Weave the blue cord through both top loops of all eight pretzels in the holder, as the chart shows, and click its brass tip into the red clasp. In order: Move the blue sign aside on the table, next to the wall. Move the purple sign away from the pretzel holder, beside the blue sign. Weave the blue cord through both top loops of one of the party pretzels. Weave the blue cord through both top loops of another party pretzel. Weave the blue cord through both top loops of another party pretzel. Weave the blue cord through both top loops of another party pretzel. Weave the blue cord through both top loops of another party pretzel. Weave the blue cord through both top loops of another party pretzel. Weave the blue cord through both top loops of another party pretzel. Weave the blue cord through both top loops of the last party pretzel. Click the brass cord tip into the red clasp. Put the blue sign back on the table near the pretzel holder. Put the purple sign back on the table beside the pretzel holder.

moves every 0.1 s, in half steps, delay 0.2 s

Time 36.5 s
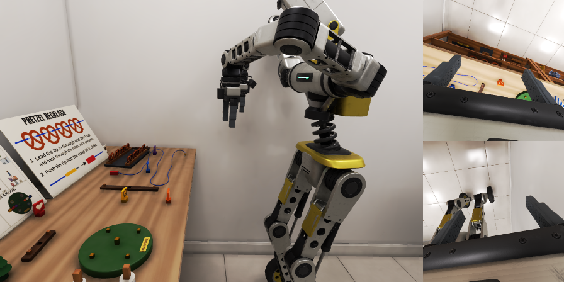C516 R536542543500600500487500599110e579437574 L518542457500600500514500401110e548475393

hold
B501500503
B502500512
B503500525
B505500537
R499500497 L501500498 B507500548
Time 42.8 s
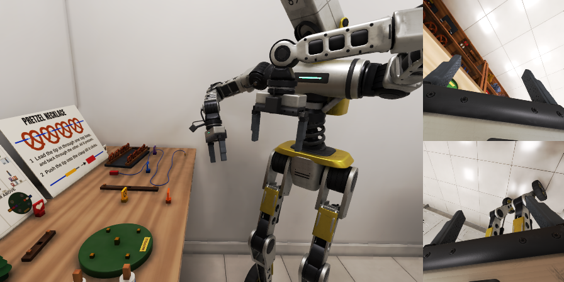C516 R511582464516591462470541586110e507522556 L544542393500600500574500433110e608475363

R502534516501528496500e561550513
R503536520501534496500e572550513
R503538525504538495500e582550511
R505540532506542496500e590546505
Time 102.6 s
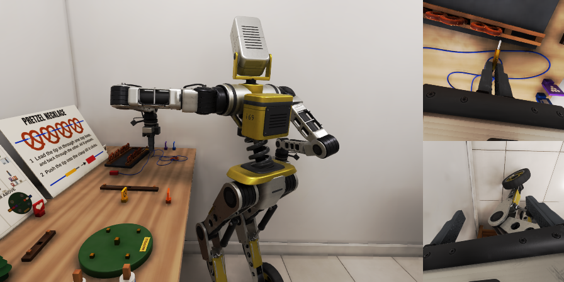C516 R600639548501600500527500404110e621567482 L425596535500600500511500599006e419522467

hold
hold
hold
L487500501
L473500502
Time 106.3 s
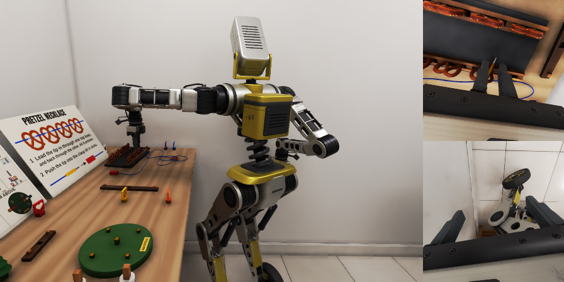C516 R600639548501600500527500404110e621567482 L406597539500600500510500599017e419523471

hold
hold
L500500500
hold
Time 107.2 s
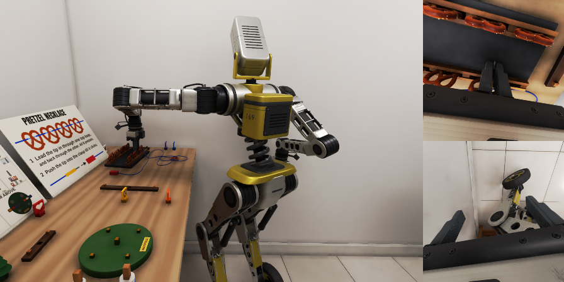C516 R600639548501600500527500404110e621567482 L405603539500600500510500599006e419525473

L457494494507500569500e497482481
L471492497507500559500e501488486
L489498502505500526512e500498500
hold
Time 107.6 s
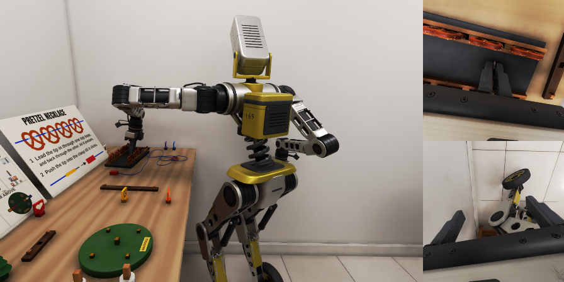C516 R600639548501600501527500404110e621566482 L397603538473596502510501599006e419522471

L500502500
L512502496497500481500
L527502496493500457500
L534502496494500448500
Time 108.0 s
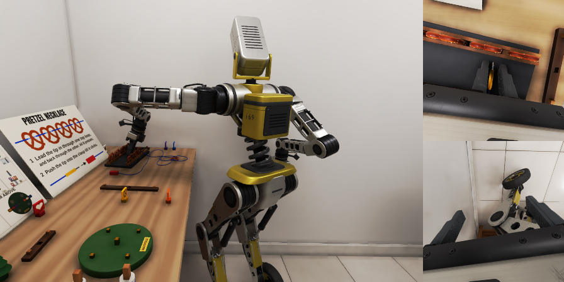C516 R600639548501600500527500404110e621567482 L396602539462593504510500599018e419522471

L535502499497500454500
L526502499496500471500
hold
L503500499501500498500
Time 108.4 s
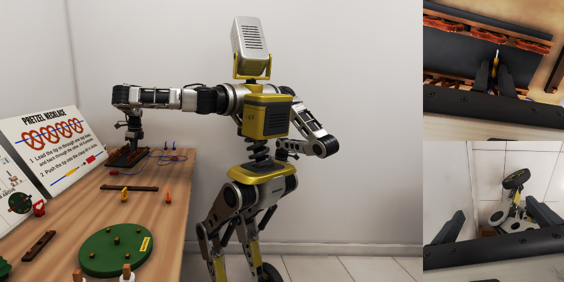C516 R600639548501600500527500404110e621567482 L401603538491600501510500600018e419523471

hold
hold
L504502501500496500500
L509502504498488499500
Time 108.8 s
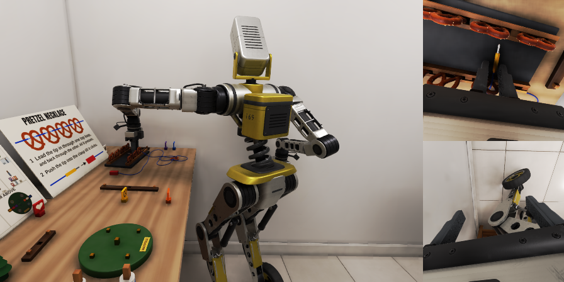C516 R600639548501600500527500404110e621567482 L404603538500600500510500600018e419523472

L509502504498490499500
L506500502500496500482
hold
hold
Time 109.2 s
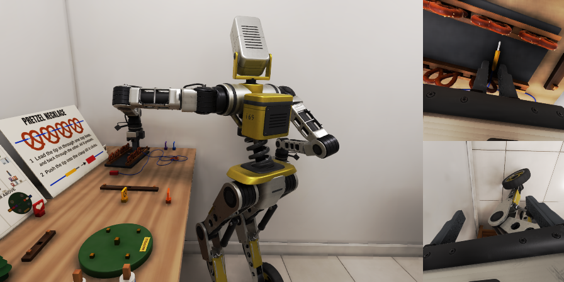C516 R600639548501600500527500404110e621567482 L405603538500600500504500600018e419524472

hold
L498500499500498500500
L496490500500472500500
L492476503500436500500
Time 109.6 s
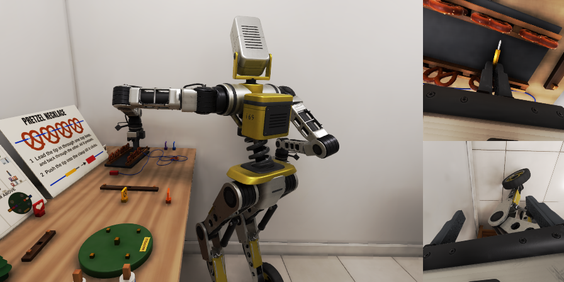C516 R600639548501600500527500404110e621567482 L405603538500600500504500600006e419524472

L490470505500416500500e502486501
L488474504500412500500e500486504
L488478504500410500500e500488504
L489482500500410500500
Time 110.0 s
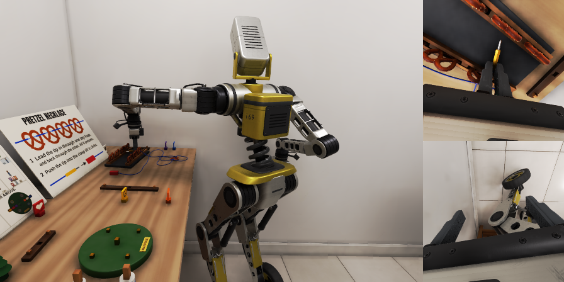C516 R600639548501600500527500404110e621567482 L404599539500600500465500594006e419522472

L490488498500410500500
L489496496500410500500
L489500496500410500500
L487500495500410500500e501496498
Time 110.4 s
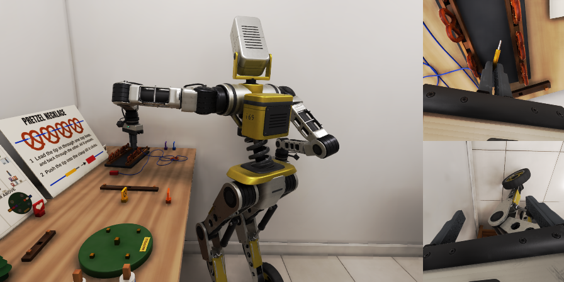C516 R600639548501600500527500404110e621567482 L401595539500600500414500550006e419520472

L486500492500410500500e501490498
L488498491500410500500
L488498487500410500500
L489500485500410500500
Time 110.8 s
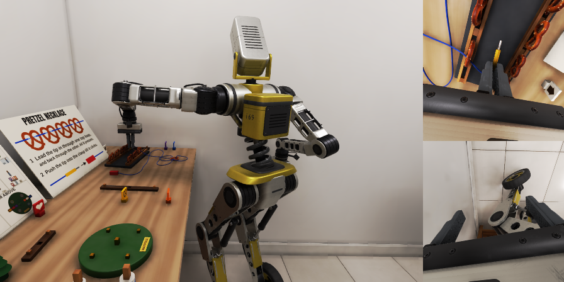C516 R600639548501600500527500404110e621567482 L399595538500600500400500493006e419520472

L491502486500410500500
L495504490500410500500e500498494
L499508491500410500500e500498494
L500508489500412500500e500496494
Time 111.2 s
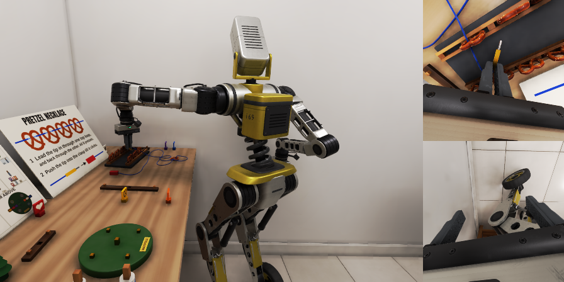C516 R600639548501600500527500404110e621567482 L396595535500600500433500426006e419520469

L502508490500438500500e500496494
L501504496500472500500e500502494
hold
hold
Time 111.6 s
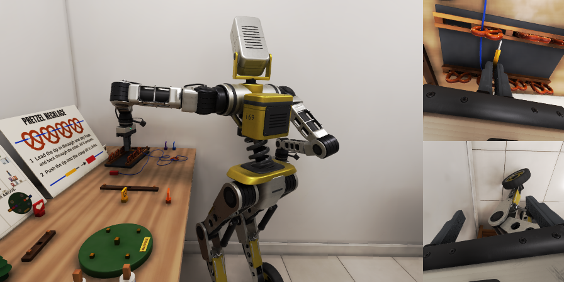C516 R600639548501600500527500404110e621567482 L396597533500600500487500401006e419520468

hold
L503498508
L510496513
L516498508
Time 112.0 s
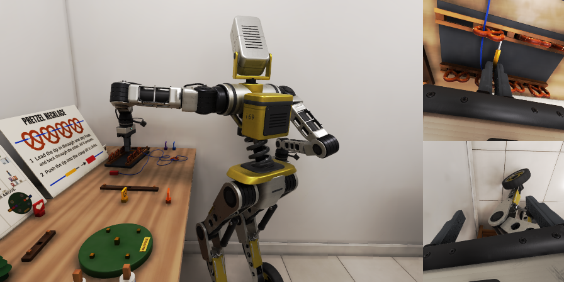C516 R600639548501600500527500404110e621567482 L396597533500600500490500401006e419520468

L521498502
L524500499
L527500498
L526500495
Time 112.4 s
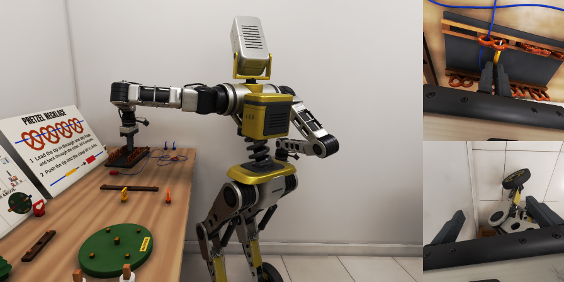C516 R600639548501600500527500404110e621567482 L400597534500600500490500401006e419520468

L524500494
L517502496
L509504499
L504504500
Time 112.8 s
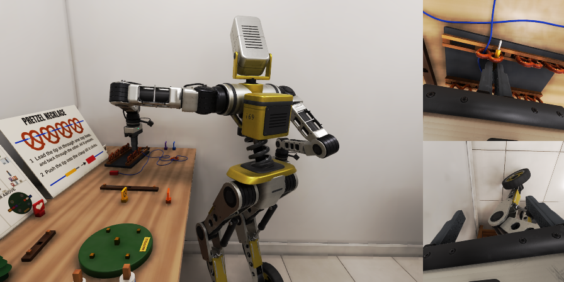C516 R600639548501600500527500404110e621567482 L406597533500600500490500401006e419520466

L503502499500500500512
L500500500
hold
hold
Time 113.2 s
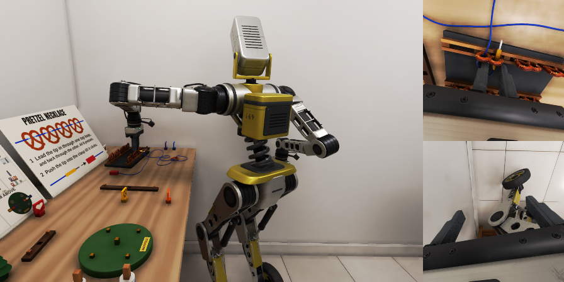C516 R600639548501600500527500404110e621567482 L407597533500600500490500401018e419520466

L500496500
L498484499
L498468499
L503464499
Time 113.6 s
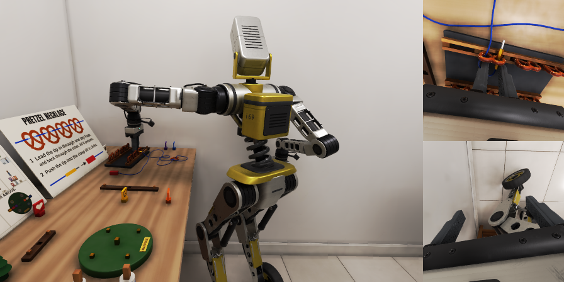C516 R600639548501600500527500404110e621567482 L406597533500600500490500401018e419520466

L509466499500500500506
L530480495
L546492492e502492490
L542504493
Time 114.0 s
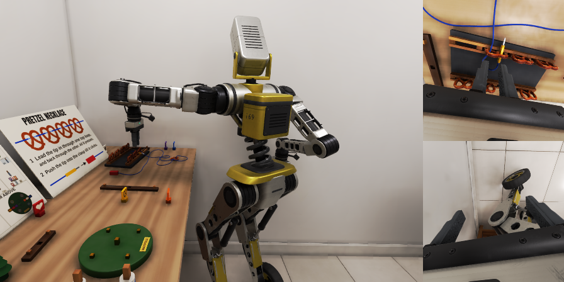C516 R600639548501600500527500404110e621567482 L408589533500600500490500401024e420518464

L527512496
L513524499
L504530500
L500520500
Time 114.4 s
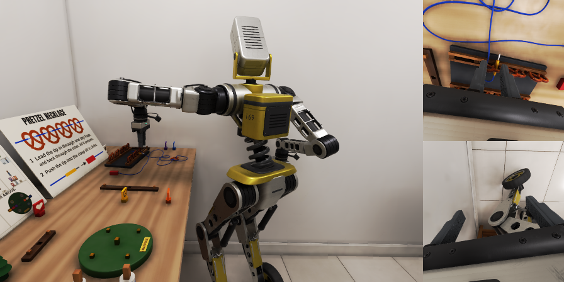C516 R600639548501600500527500404110e621567482 L415590532500600500490500401024e420517462

hold
L500500500
hold
L501500498500500500494
L499506491
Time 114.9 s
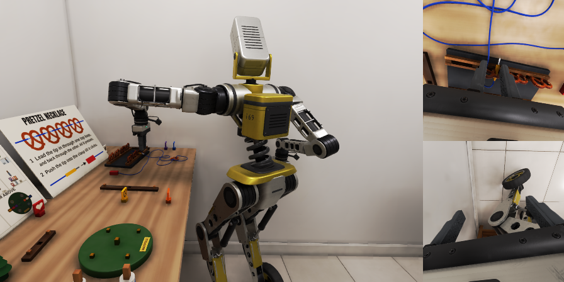C516 R600639548501600500527500404110e621567482 L416594532500600500490500401024e420519463

L498514484
L499526487
L498532495
L498526499
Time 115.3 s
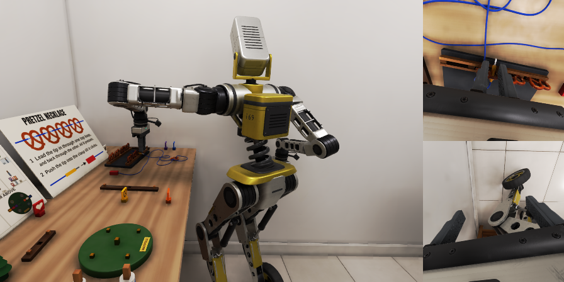C516 R600639548501600500527500404110e621567482 L416596530500600500490500401018e420519461

L500512500500500500482
hold
hold
hold
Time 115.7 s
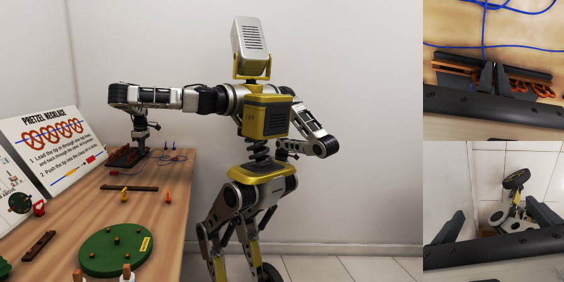C516 R600639548501600500527500404110e621567482 L415601529500600500490500401006e420521462

L502500501
L511498500
L522496498
L532496495
L536494497
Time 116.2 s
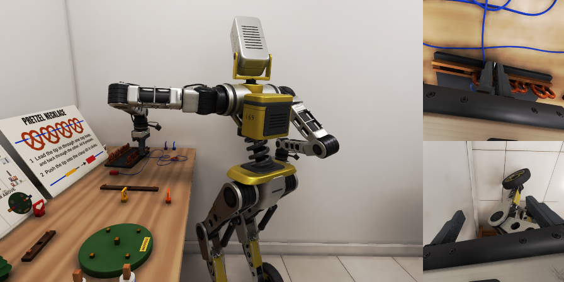C516 R600639548501600500527500404110e621567482 L416600529500600500490500401006e420521462

L526474499500502500500
L515448500500506500500e503480488
L510428495500522500500
L516420491498540499500
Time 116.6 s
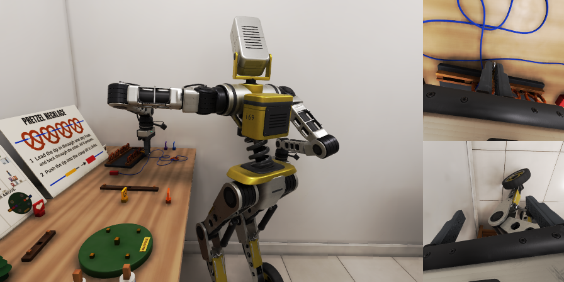C516 R600639548501600500527500404110e621567482 L423598529500600500489500401006e420520460

L538434491498548499500
L559456493500550500500
L571480494500548500500
L578496494498548499500
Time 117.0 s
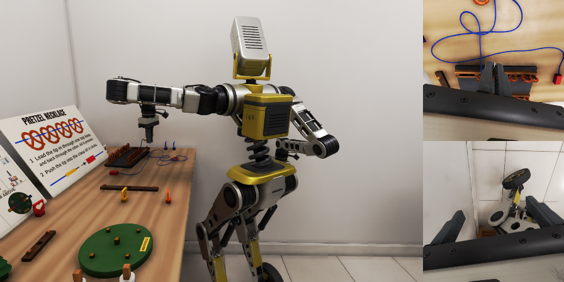C516 R600639548501600500527500404110e621567482 L426583528500600500469500405006e421516456

L579504496498548499500
L576506498501548498500e498486527
L563504497501548498500e499486525
L545502496500544500500e498498521
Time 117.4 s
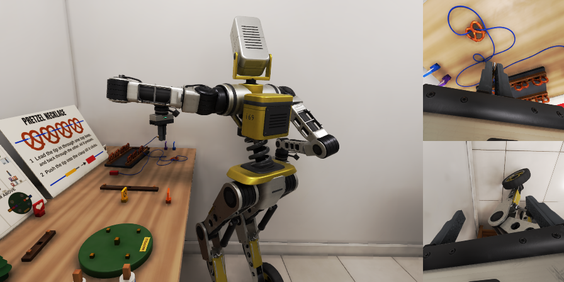C516 R600639548501600500527500404110e621567482 L444580526499600500433499426006e421515459

L525502497498528499500e497504512
Le500500506
hold
hold
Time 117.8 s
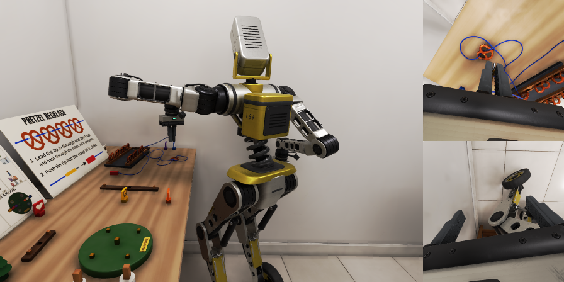C516 R600639548501600500527500404110e621567482 L454581526499600500414499450006e420514464

hold
L494488498502512501500
L491474496502526501500
L491458496500530500500
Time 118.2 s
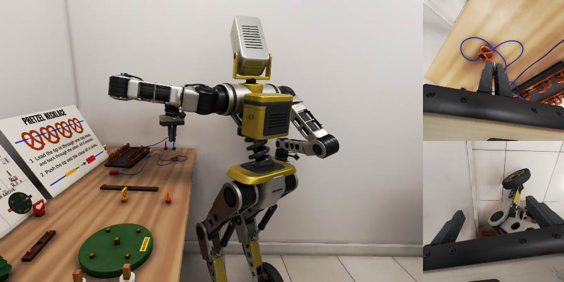C516 R600639548501600500527500404110e621567482 L455581526500600499413500450006e420514464

L491444496498530499500
L490438498500530500500
L490438498502530501500
L490440498503530503500
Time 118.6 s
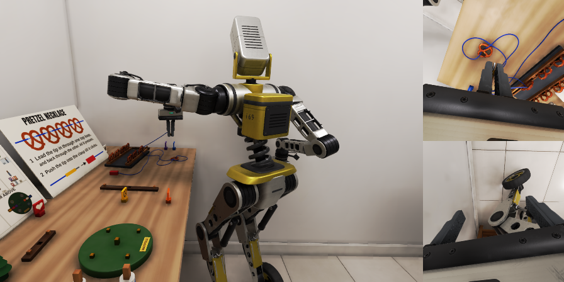C516 R600639548501600500527500404110e621567482 L453574525500600500406500466006e421512460

L490440498504530506500e506480490
L489440500506530507500
L489440502508530507500
L489442502509530510500
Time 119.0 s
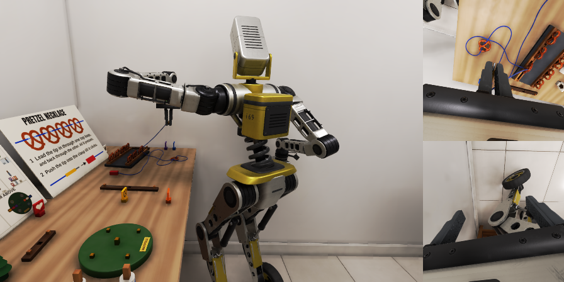C516 R600640548501600500527500404110e621567482 L450558525498600503400498492006e422509458

L490442503512530513500
L490442505514528514500
L489442506515528517500
L487440506514530518500
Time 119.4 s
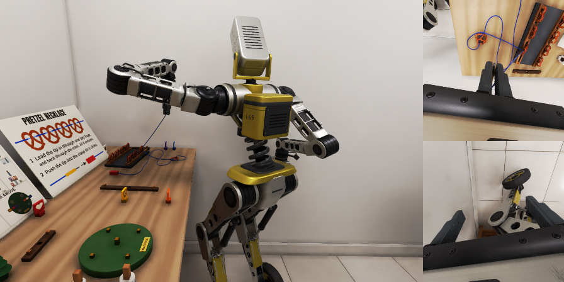C516 R600639548501600500527500404110e621567482 L448545525492599511402490515006e423506455

L489440506514530520500
L489438506514528520500e506484490
L488438508513528522500e507482488
L490436509513528522500
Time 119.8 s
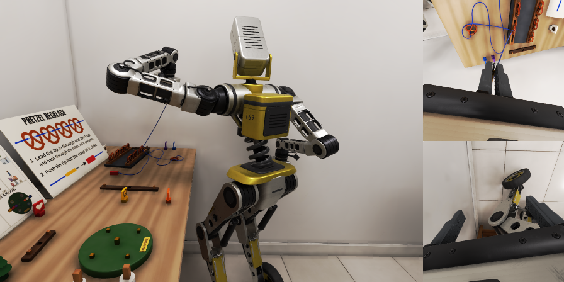C516 R600639548501600500527500404110e621567482 L446532526482595525410474534006e424505453

L491436507512526524500
L491434507510526523500
L493434508509526525500
L492434510509526527500
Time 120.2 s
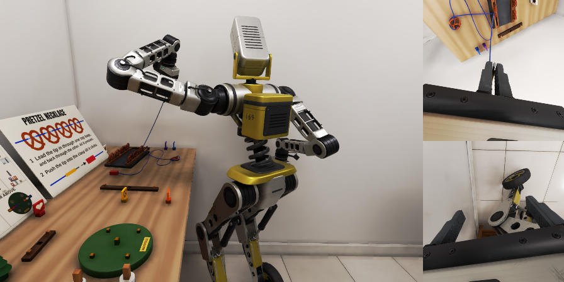C516 R600640548501600500527500404110e621567482 L444520528474589537422459547006e425501451

L492432510509524527500
L493430508509524527500
L495430507507522526500
L495430507506522528500e509476504
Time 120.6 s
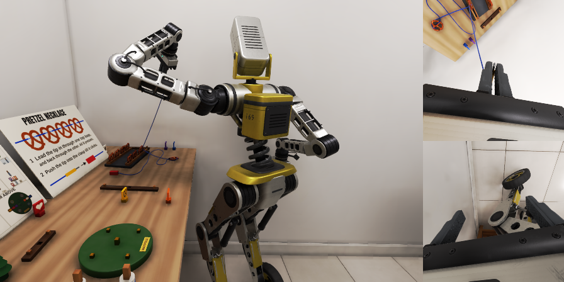C516 R600639548501600500527500404110e621567482 L441503530465580550445440558006e426498452

L496430509504522529500e509474504
L497430507504520529500e510476508
L497428507504520529500e509476510
L498428506502520529500e509476510
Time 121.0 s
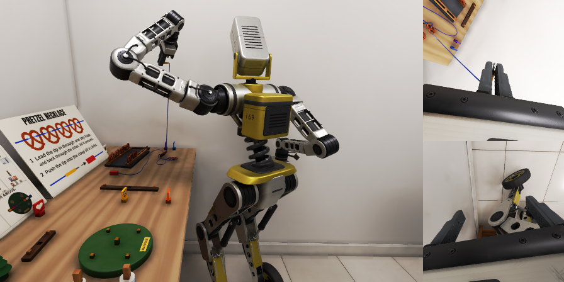C516 R600639548501600500527500404110e621567482 L440489531460571558467429562006e428493453

L500428506502518529500e511474511
L500428506501516530500e513474511
L500428506499516530500e515472512
L502428505499516530500
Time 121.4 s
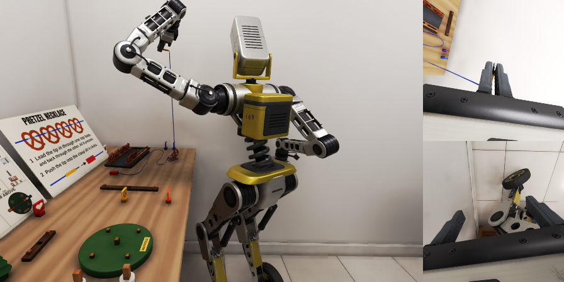C516 R600639548501600500527500404110e621567482 L440474532455561565493424565006e430487455

L504428506499516530500
L502432505497514529500
L502442505494512526500
L503466503495508517500
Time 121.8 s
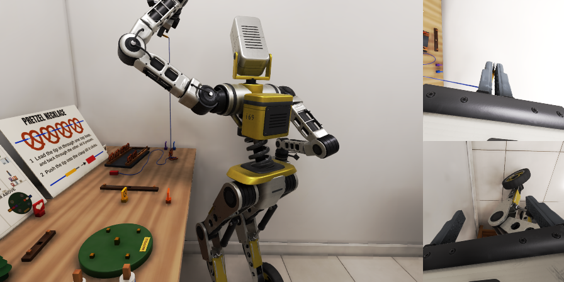C516 R600639548501600500527500404110e621567482 L440456534450549572521427565006e433481459

hold
hold
hold
hold
